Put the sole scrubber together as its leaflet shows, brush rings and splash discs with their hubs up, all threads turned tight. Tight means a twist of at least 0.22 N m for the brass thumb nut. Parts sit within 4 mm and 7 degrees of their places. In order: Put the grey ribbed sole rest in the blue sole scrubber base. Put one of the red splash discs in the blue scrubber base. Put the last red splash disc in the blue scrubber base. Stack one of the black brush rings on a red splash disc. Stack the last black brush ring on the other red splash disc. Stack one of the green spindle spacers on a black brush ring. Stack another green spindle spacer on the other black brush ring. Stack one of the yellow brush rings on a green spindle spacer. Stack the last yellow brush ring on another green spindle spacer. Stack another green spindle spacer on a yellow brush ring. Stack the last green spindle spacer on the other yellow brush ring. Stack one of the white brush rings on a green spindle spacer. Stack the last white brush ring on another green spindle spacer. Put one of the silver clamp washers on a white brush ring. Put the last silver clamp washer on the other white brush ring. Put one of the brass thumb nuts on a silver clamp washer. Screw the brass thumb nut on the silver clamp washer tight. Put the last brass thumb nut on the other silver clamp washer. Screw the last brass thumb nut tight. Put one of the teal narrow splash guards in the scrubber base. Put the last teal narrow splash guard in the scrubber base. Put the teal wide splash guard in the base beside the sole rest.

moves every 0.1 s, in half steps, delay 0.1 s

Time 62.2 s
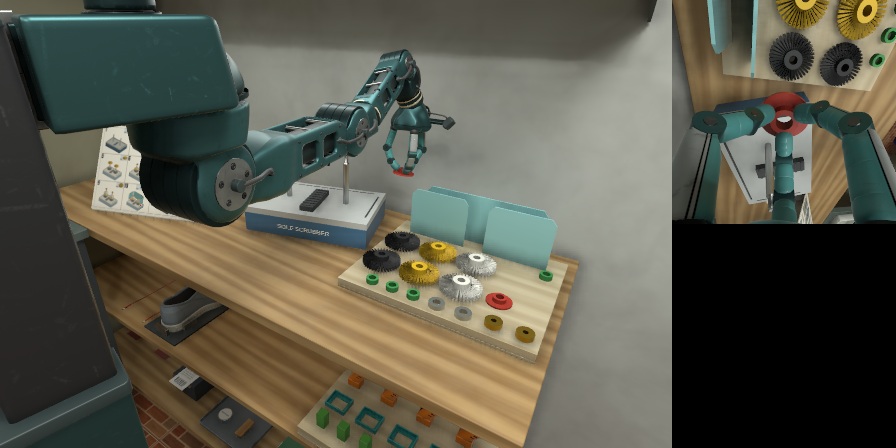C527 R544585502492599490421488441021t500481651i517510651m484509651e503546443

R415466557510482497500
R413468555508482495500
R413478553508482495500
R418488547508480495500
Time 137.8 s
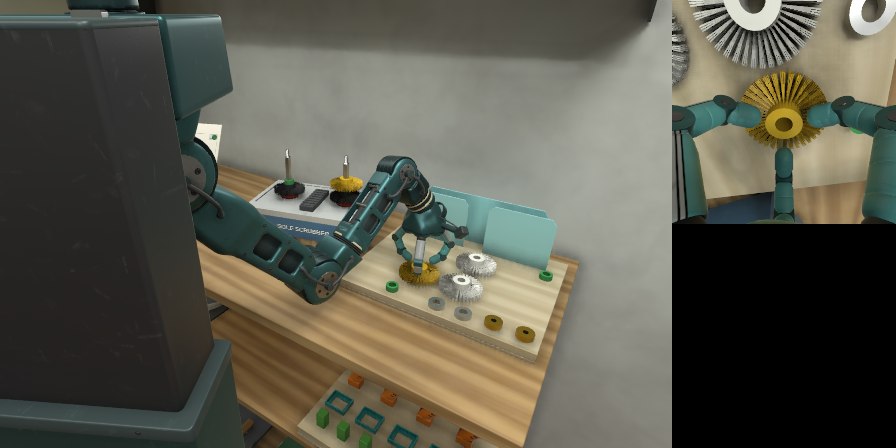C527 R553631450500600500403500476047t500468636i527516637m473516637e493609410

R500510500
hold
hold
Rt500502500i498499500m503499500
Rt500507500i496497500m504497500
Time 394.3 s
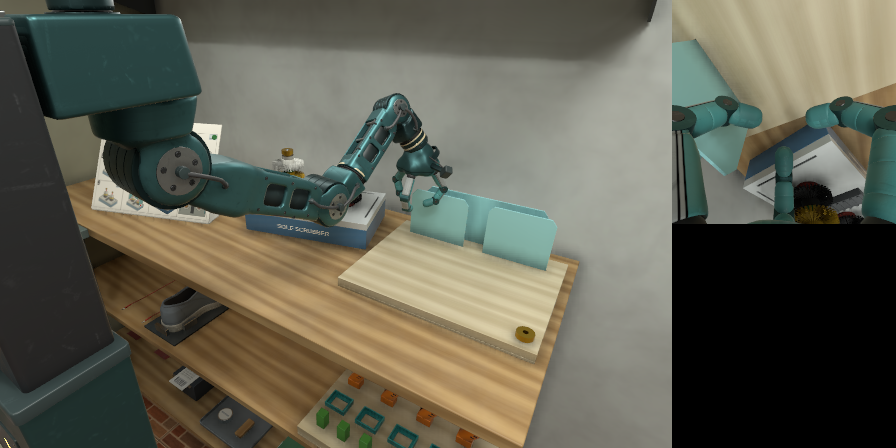C527 R555607475499600502400499500044t500470636i526515636m474515636e500586433

R546526406497510501500
R547526404497510501500
R547524404498510499500
R547524404498510499500
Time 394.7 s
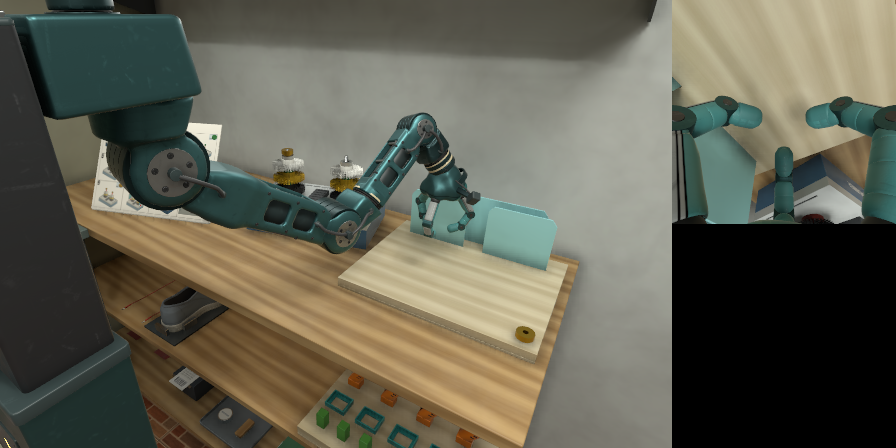C527 R565613454499600501400498508044t500470636i526515636m474515636e505592421

R547524404500510500500
R547524404501510498500
R547526404499510497500
R548524407498510499500
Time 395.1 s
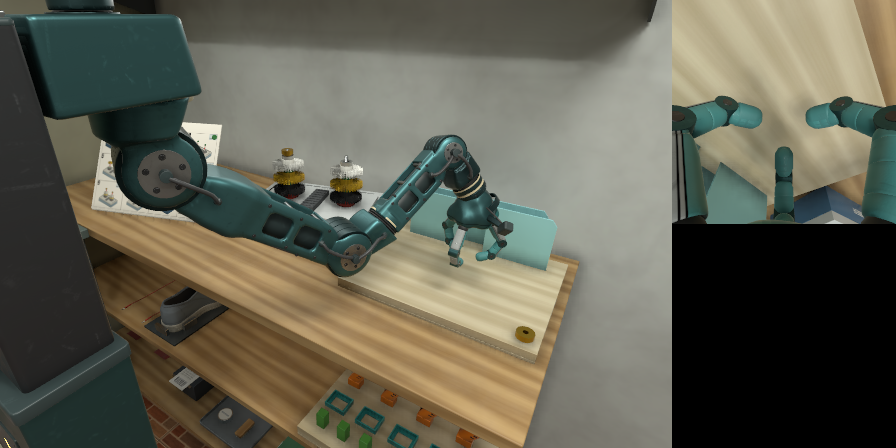C527 R575618432499600501401499516044t500470636i526515636m474515636e509596409

R547524404498510499500
R547524404500510500500
R546526408500510500500
R544522414499510497500
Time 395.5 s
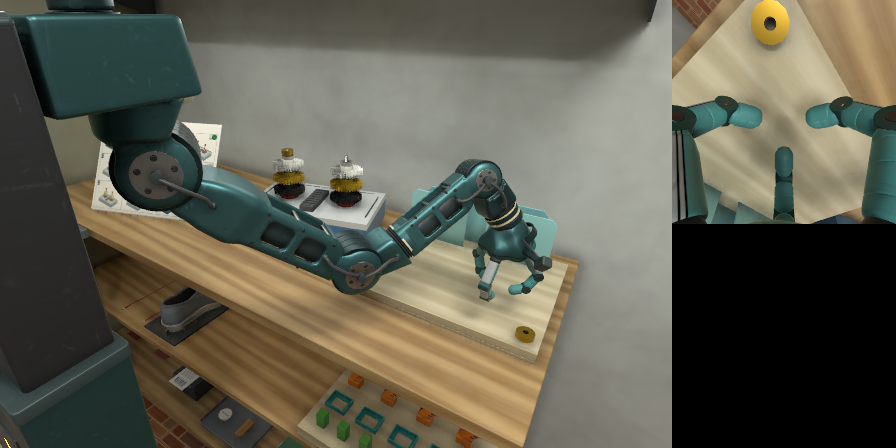C527 R586624411499600501403499523044t500470636i526515636m474515636e513595398

R533516431499508497500
R523510453
R511506476
hold
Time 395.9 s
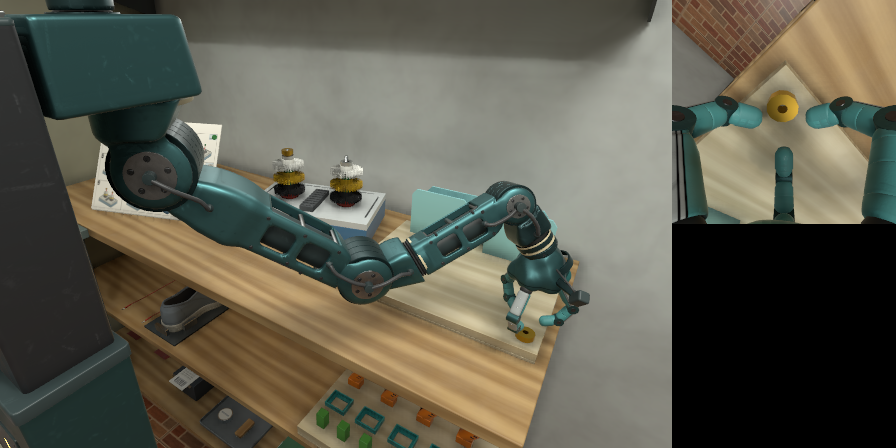C527 R593627398499600500404499528044t500470636i526515636m474515636e515594392

hold
hold
R499500502500502500500
R500502500
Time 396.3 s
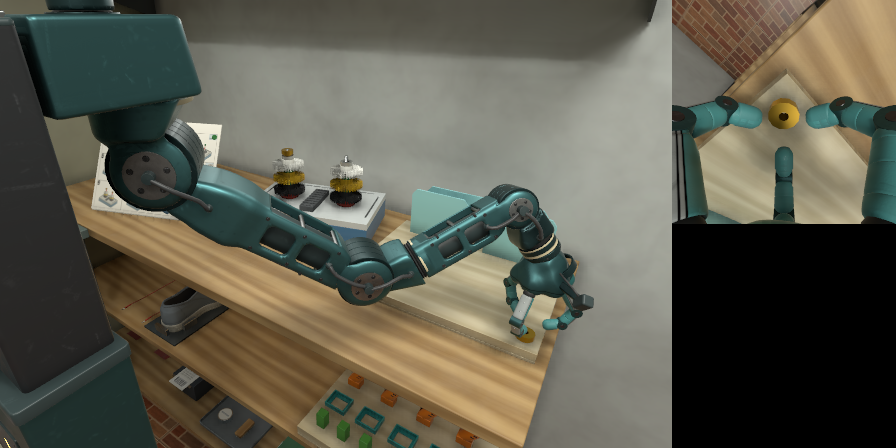C527 R592628397500600500404500528044t500470636i526515636m474515636e515594392

R501518503
R501536503
R499538502
R499528502
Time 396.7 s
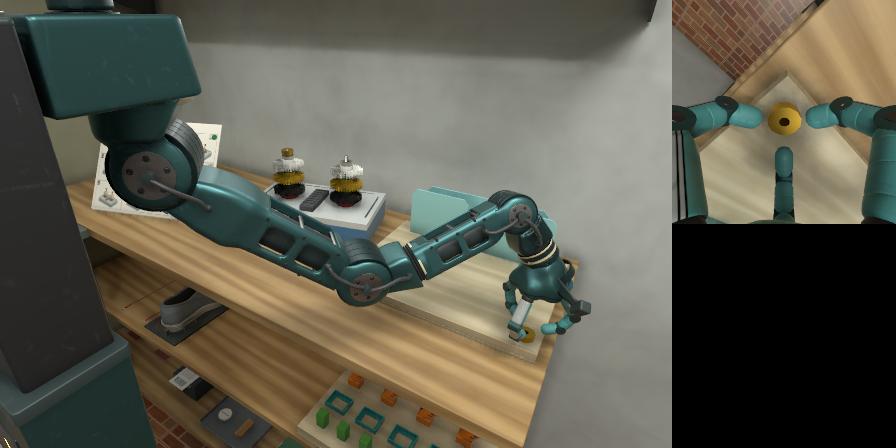C527 R593633398499600500404499528044t500470636i526515636m474515636e514596392

R500516500
hold
hold
Ri498499500m502499500
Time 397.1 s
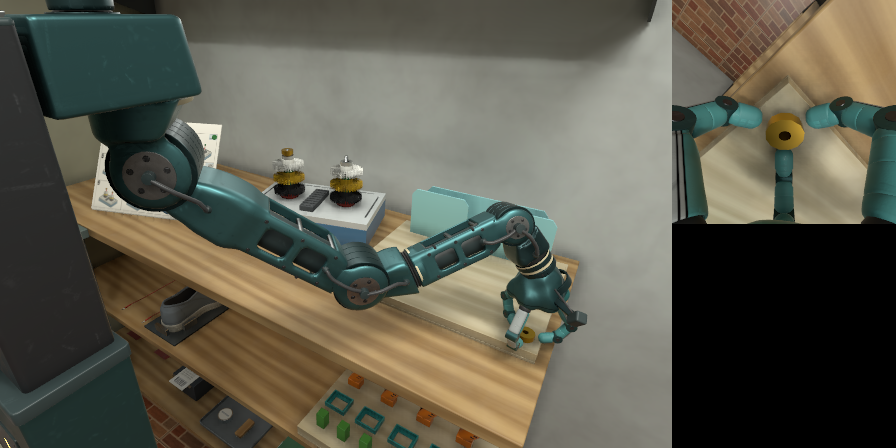C527 R593636398500600500404500528044t500470636i526515636m474515636e513596392

Rt500506500i493496500m507496500
Rt500510500i491495500m509495500
Rt500505500i496498500m504498500
Rt500503500i501500500m504498500
Rt500499499i496498498m503498498
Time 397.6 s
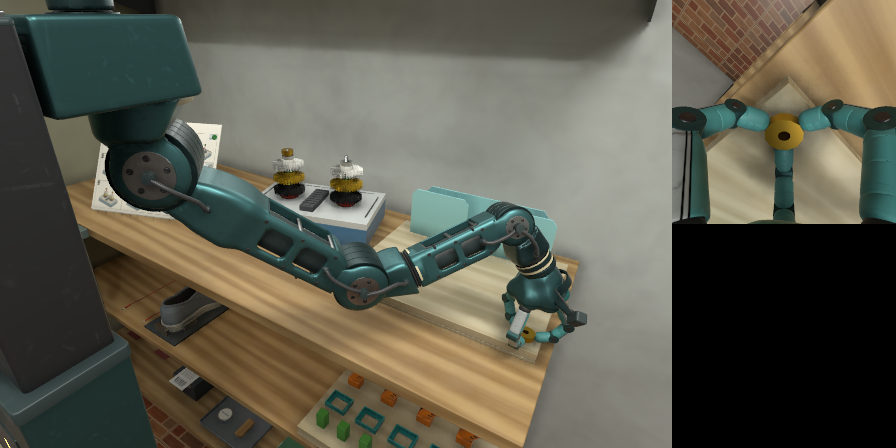C527 R593636398500600500404500528031t500476637i521512637m479512637e513596392

Rt500505496i489494493m510494493
Rt500507495i485491491m513493491
Ri487493492m512493492
hold
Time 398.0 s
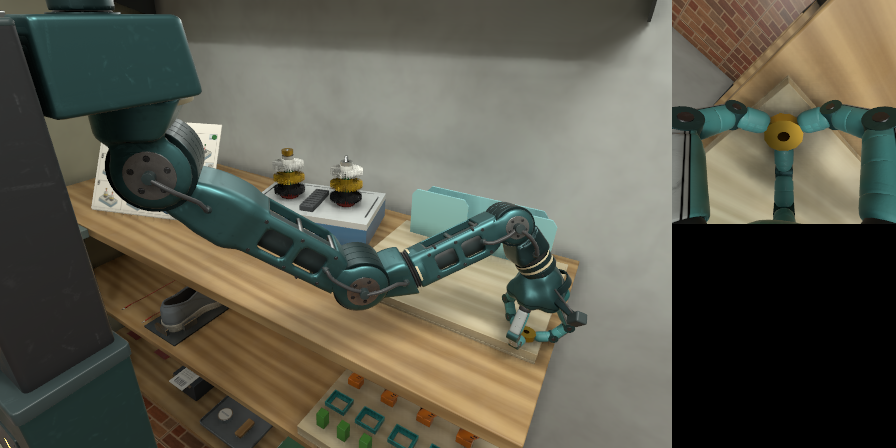C527 R593636398500600500404500528028t500477635i519511635m481511635e513596392

hold
R497478503500498500500i487493492m512493493
R492456512500496500500t500506497
R478446537500490500500
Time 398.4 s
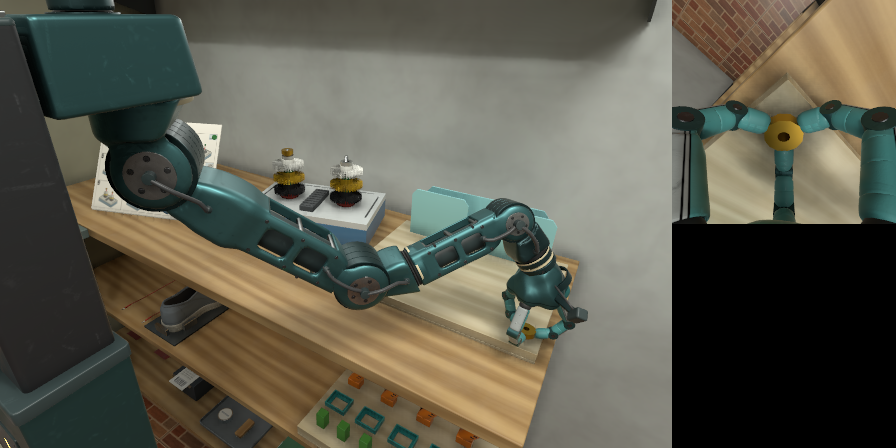C527 R592631399500600500404500527027t500478635i519511635m481511635e514596392

R462448559500486500500t500507496i486492491m513492492
R450454574500482500500t500508496m514492491
R446460580499478502500i485491490
R444464584499478502500
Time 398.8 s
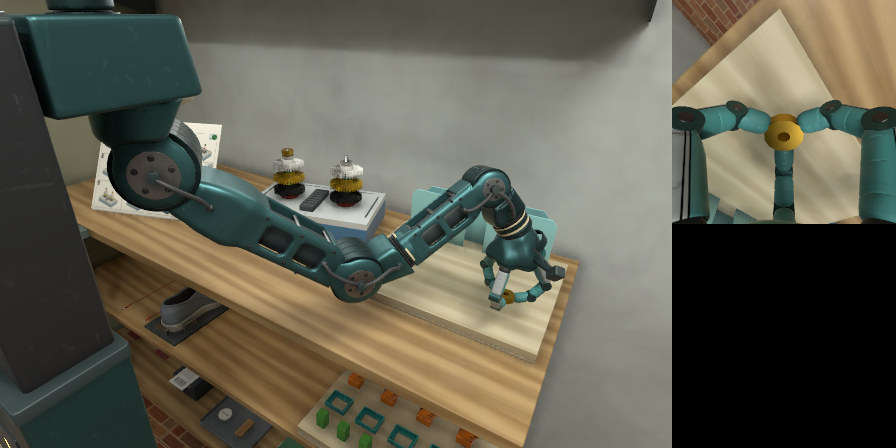C527 R582621414500600500401500514027t500478635i519511635m481511635e511598400

R444464584499478502500
R444464584501478503500t500507496i486492491
R446464585502478501500
R446464585500478500500
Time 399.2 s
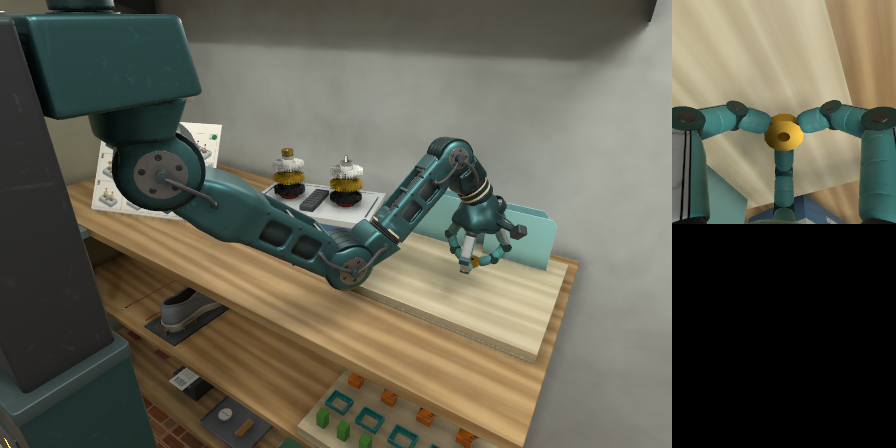C527 R570613433500600500400500497027t500478635i519511635m481511635e507598410

R445464582499478502500
R445464582501478503500m513492492
R444464584502478501500
R444466584502478501500
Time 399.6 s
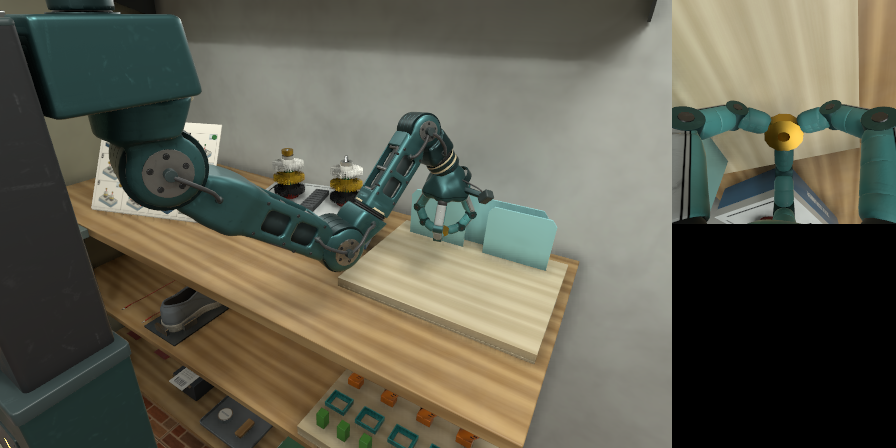C527 R558605451500600500402500480027t500478635i519511635m481511635e503594421

R447464583500478500500
R447464583499478502500
R444464584501478503500
R444466584502478501500
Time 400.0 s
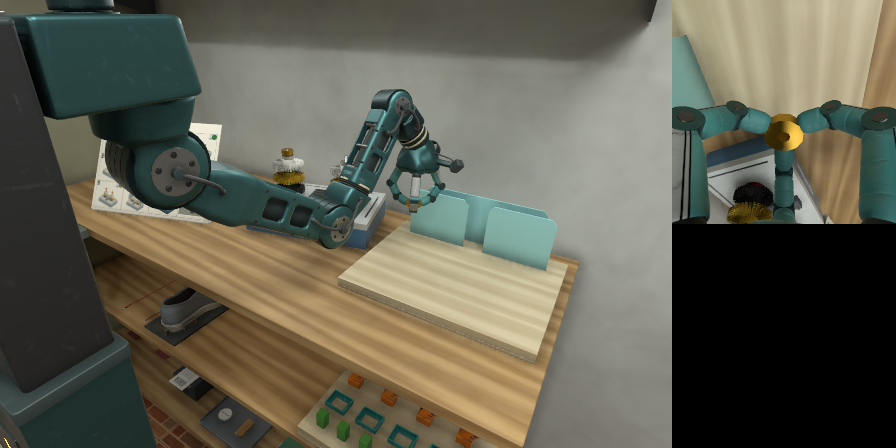C527 R546598470499600500407499464027t500478635i519511635m481511635e498588432

R445466582500478500500
R445464582500478500500
R444464584502478501500
R444464584502478501500
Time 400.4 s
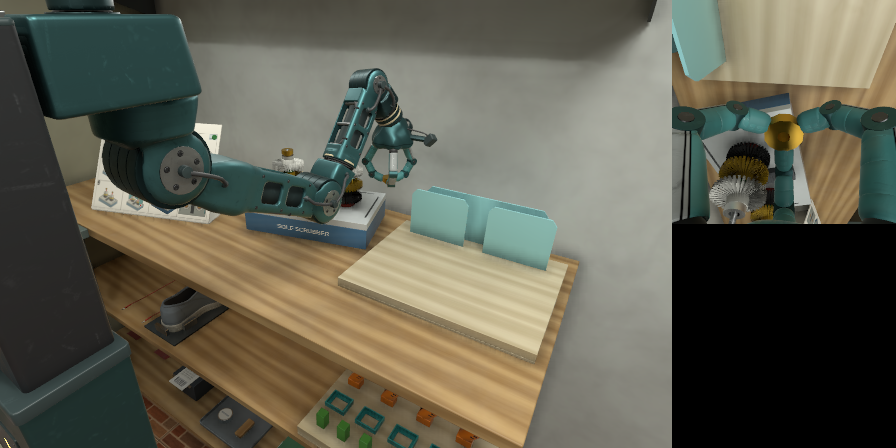C527 R534590489499600500414499448027t500478635i519511635m481511635e492580443

R447464583502478501500
R445464582503476499500
R445466582501474498500
R445478582501474498500
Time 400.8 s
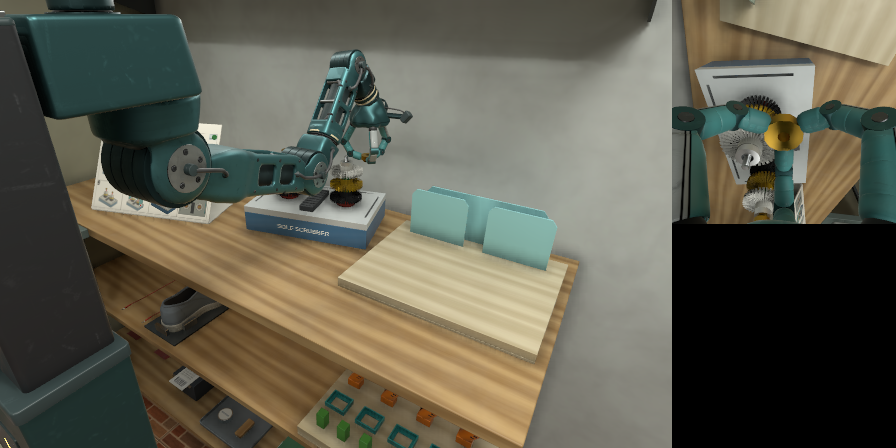C527 R522582507499600500425499433027t500478635i519511635m481511635e486569452

R446490579501474498500
R458504559500480500500
R473510539502486501500t500506497
R489508519
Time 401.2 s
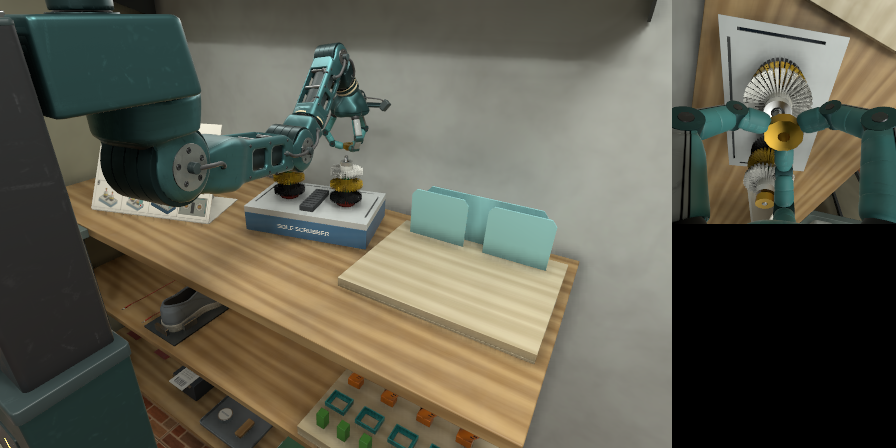C527 R512583521500600499437499423027t500478635i519511635m481511635e480562457

hold
R501500498
hold
hold
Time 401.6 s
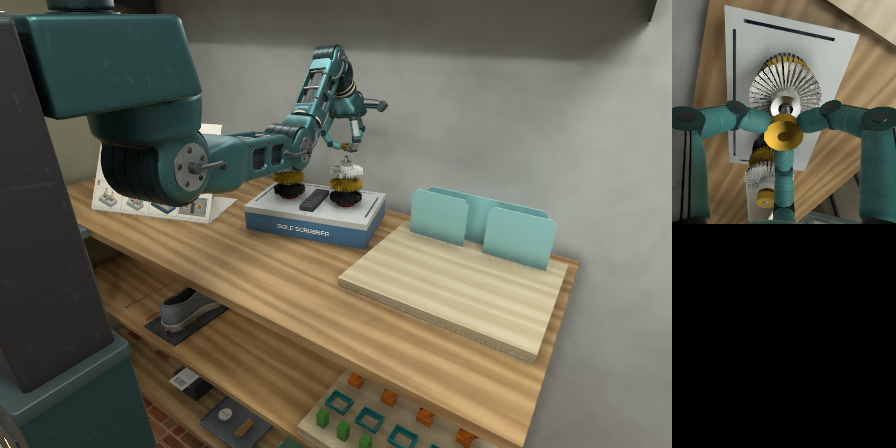C527 R512583521500600500437500422027t500478635i519511635m481511635e480562457

R501504498
R501510498
R501510498
R499510497
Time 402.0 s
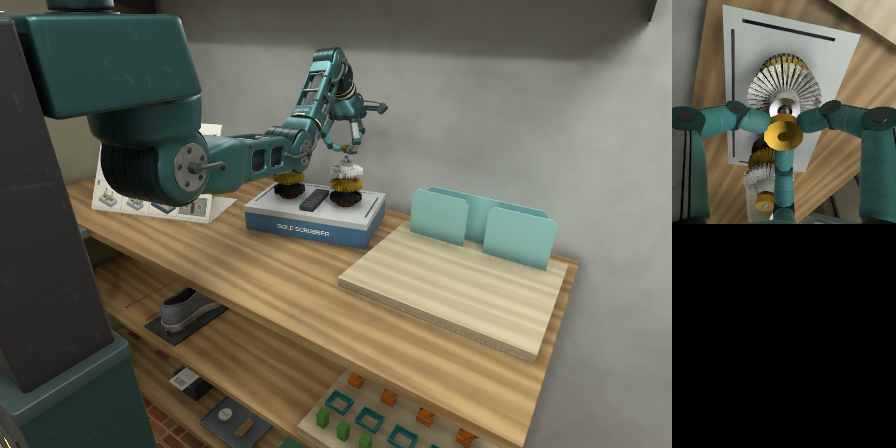C527 R512585521500600500437500422027t500478635i519511635m481511635e480563457

R499510497
R499510497
R501510498
R500512500
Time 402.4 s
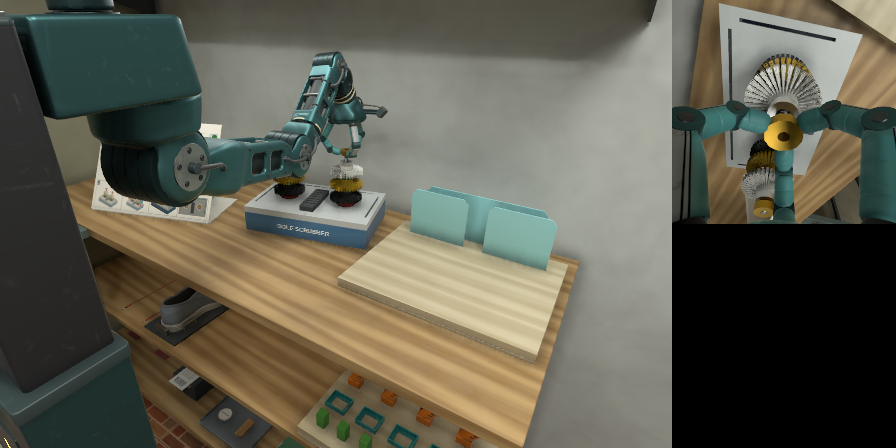C527 R512587521500600500437500422027t500478635i519511635m481511635e479566456

R500510500
R500510500
R500508500
hold
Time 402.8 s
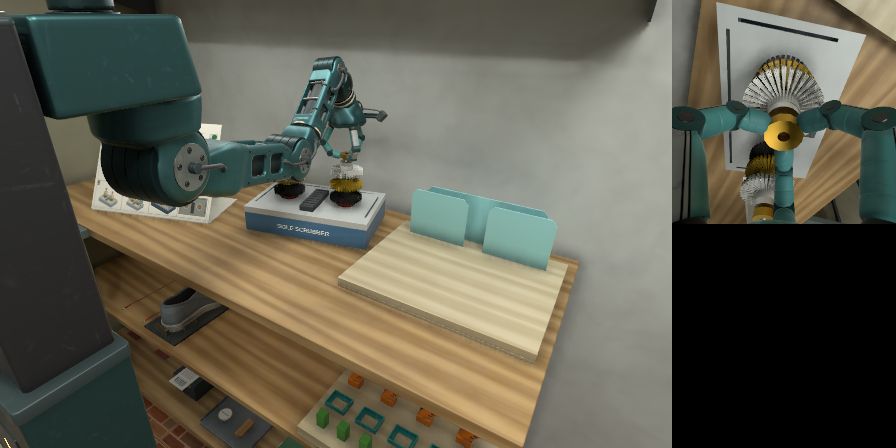C527 R512589521500600500437500422027t500478635i519511635m481511635e479567456

hold
R501502498498534499500t500505497i488492492m512493492
R501502498498570499500t500503498i490494494m510494494
R501502498500582500500t500502499i492495495m508495495
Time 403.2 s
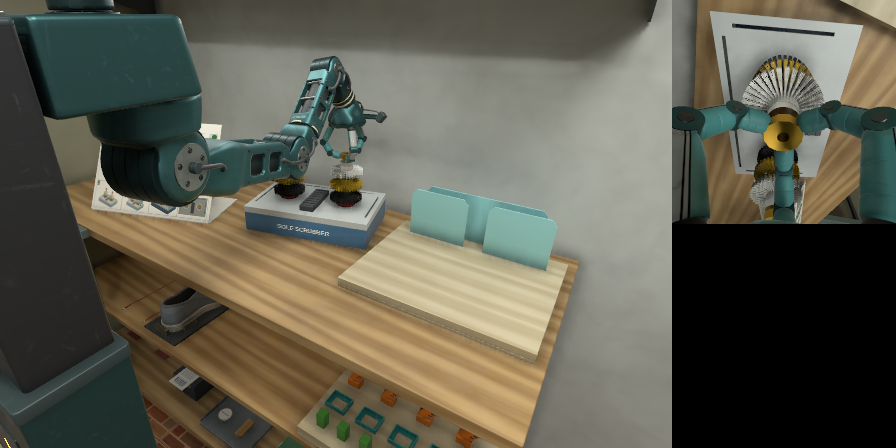C527 R512589521500600500419500441027t500477635i519511635m481511635e477565458

R501502498500582500500t500502500i493495496m507495496
R500502500500580500500i494495496m507496496
R501502498501574498500t500502500i495496497m506496497
R501502498499550497500t500501500i498498499m503498499
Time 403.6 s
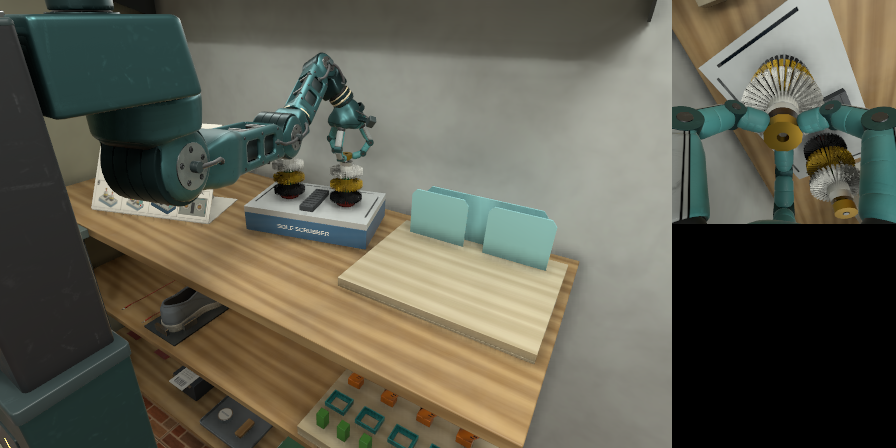C527 R512589521500600500400500497028t500477636i519511635m480511635e474553461

R502502501498520499500t500500499i500500501m501500500
R502502501499482502500t500499499i501501500m499500500
R500502500502450501500t500498499i501501500
R500504500500432500500t500497500i502501500m499501500
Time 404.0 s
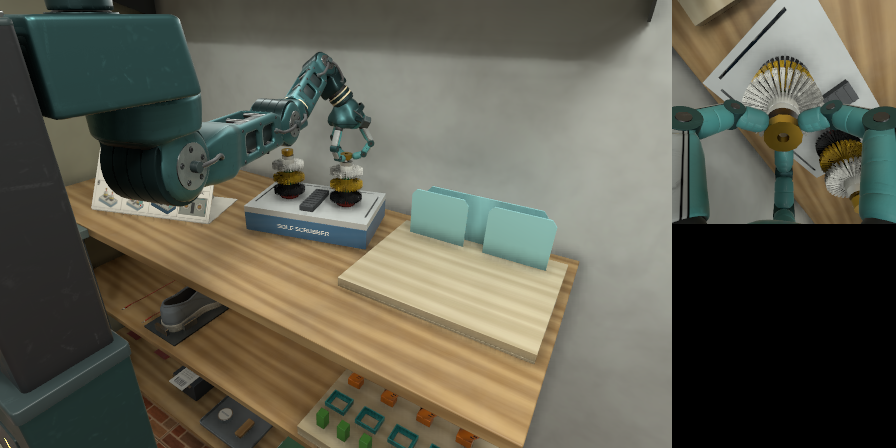C527 R512589521500600500401500489032t500475635i520512636m479512636e474555461

R500502500500422500500i502501500
R500498500502418501500m499501499
R501498498502416501500i502501500m499501500
R502498501500432500500t500502501i500500501m501500500
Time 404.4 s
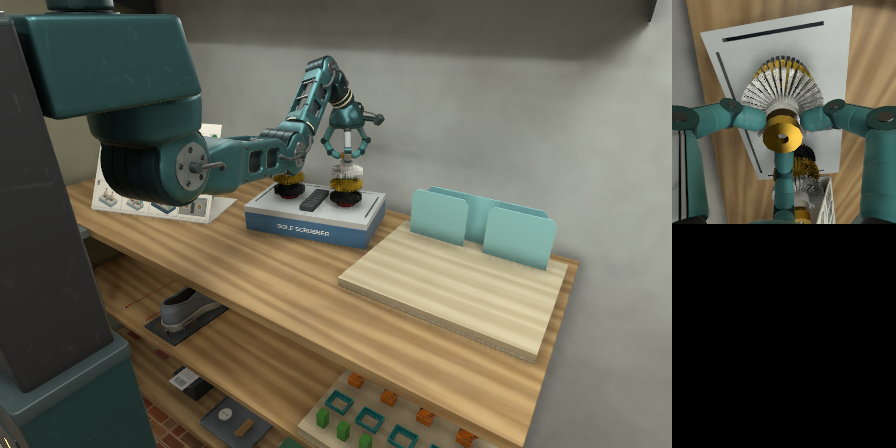C527 R512590521500600500425500434035t500473635i522513636m478513635e478566457

R502500501500464500500t500504500i496498499m504498499
R500500500502504501500t500502501i499499501m501500501
R500500500501546503500t500501500i498499499m501499500
R500500500499574502500t500504498i495497497m506497497
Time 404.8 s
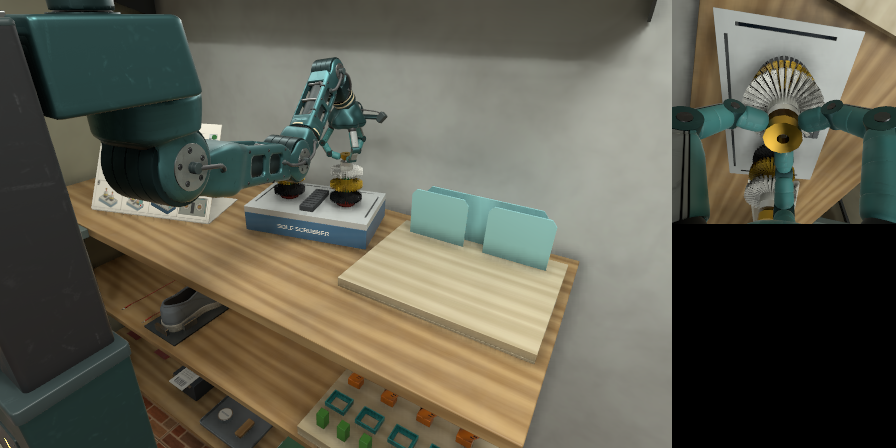C527 R512590521500600500425500434032t500475636i520512636m479512636e478566457

R500500500500582500500t500506497i492495495m509495495
R500500500499582497500t500507496i491495494m509495494
R500498500499578497500m509495495
R500498500501566498500t500504498i494497497m506497497
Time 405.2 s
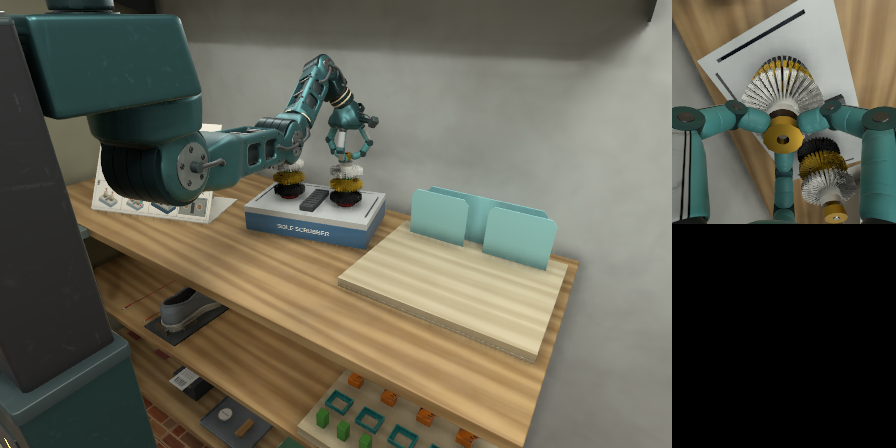C527 R512590521500600500401500489028t500477635i519511635m480511635e474555461

R500498500500538500500t500501500i499499500m501499500
R500498500500506500500t500499500i501500500m499500500
R500498500500470500500t500498500i501501500m499501500
R500500500500442500500t500497500i502501500m498501500
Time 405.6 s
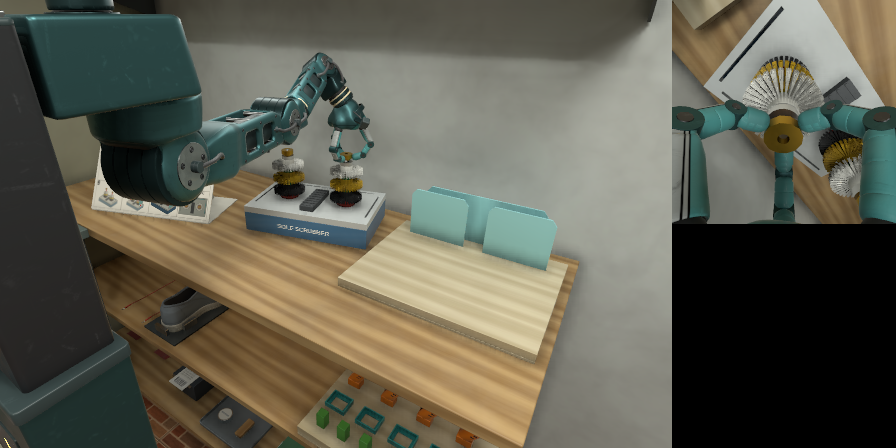C527 R512589521500600500400500496031t500476636i520512636m479512636e474553461

R500500500500426500500
R501500498500420500500i501501500
R501500498500418500500
R501500498500420500500t500502501i499500501m501500501
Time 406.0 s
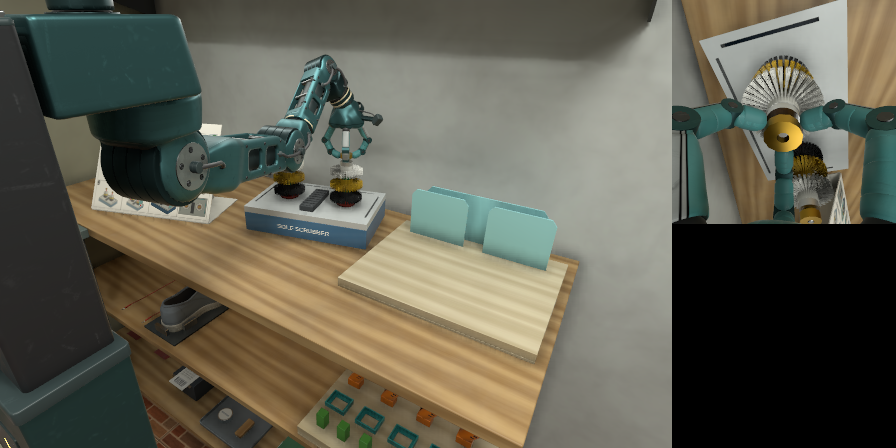C527 R512589521500600500419500441035t500474636i522512636m478513636e477565458

R502500501500446500500t500502500i499500500m501500500
R502500501t500505498i494497497m506496497
R498502499501522503500t500503500i498499500m503498500
R498500499499560502500t500502499i496498498m504498498
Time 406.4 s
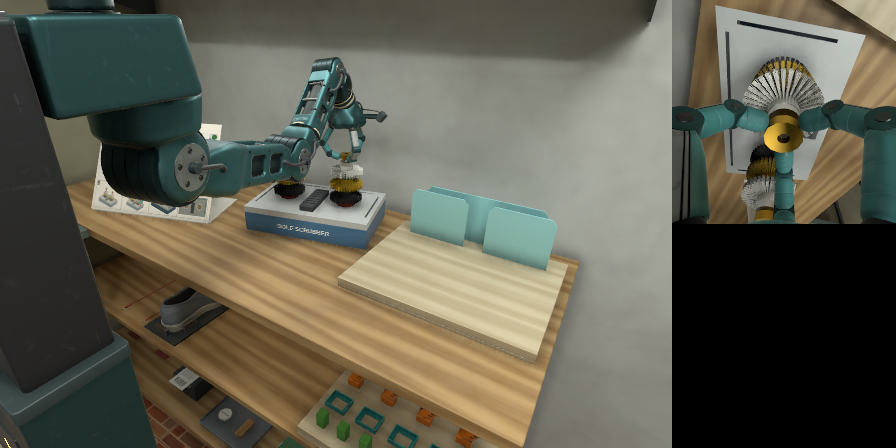C527 R512590521500600500430500428029t500477635i519511635m479512636e478567456

R500500500500578500500t500506498i493496497m508495496
R500500500500582500500t500509495i488493493m512493492
R500500500500580500500i489494493
R500500500499576497500t500507496i492495495m510494494
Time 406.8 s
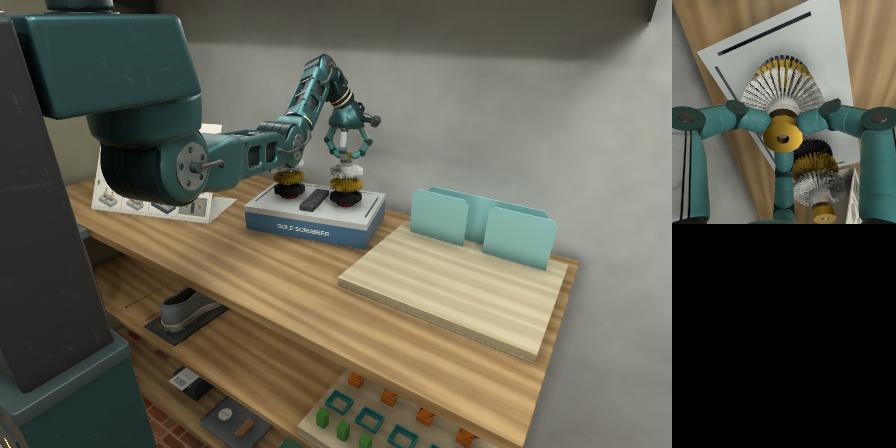C527 R512590521499600500402499480027t500478635i518510635m480511635e475558460

R500498500499556497500t500503499i496498498m505497498
R500498500500528500500t500499500i500500501m500500501
R502498501500490500500t500499500i501501500m499501500
R502500501500456500500t500498500i502501500m498501500
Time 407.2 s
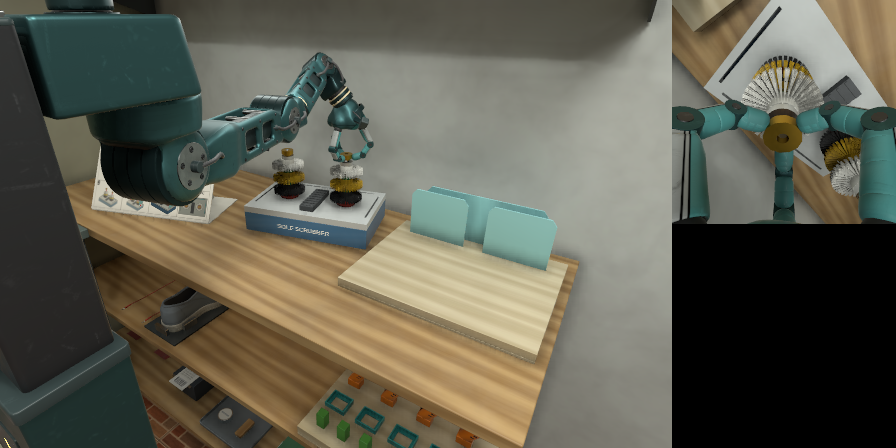C527 R512589521500600500400500501030t500476636i519511636m479512636e474550461

R500502500500434500500t500498500i502501499m498501499
R500500500500424500500t500498500
R501500498500420500500
R501500498500418500500
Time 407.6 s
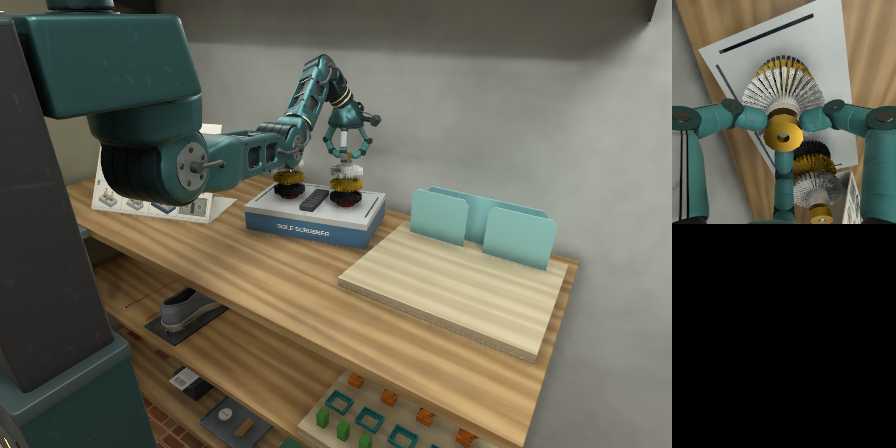C527 R512589521500600500414500449034t500474636i521512635m478513636e476564458

R500500500500428500500t500504501i498499502m503499501
R502500501499458502500m503498501
R500500500501494503500i498499501
R500500500502538501500t500503498i496498497m504498498
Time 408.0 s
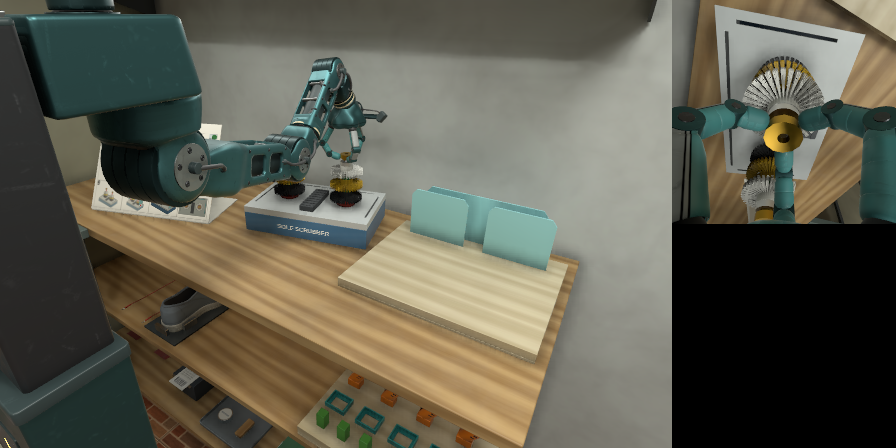C527 R512589521500600500435500424031t500477637i520512637m479512637e479567456

R498502499500570500500t500507495i490494493m509495494
R498502499498582499500i490494493m510495493
R500500500500582500500t500509496i489494494m510494494
R500498500500580500500t500507497i491495495m508495496
